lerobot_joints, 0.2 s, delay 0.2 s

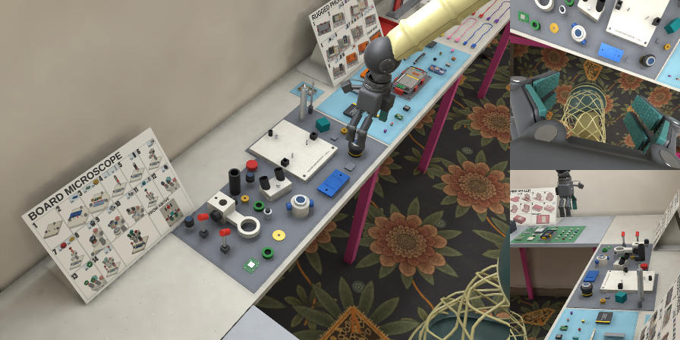R joints 168 10 7 123 -15 -47 41, 575 -214 329, 0 0 -100, -44 -90 0, 112. Torso joints 580. Camera 677 793 1204, 13 -67 -73, -98 -20 0
{"j1.pos": 168.3, "j2.pos": 9.8, "j3.pos": 7.2, "j4.pos": 123.0, "j5.pos": -14.9, "j6.pos": -47.5, "j7.pos": 41.3, "grip.pos": 100, "t1.pos": 579.7}

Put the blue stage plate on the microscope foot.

{"j1.pos": 167.7, "j2.pos": 10.3, "j3.pos": 7.7, "j4.pos": 123.0, "j5.pos": -15.8, "j6.pos": -47.7, "j7.pos": 39.7, "grip.pos": 100, "t1.pos": 579.7}
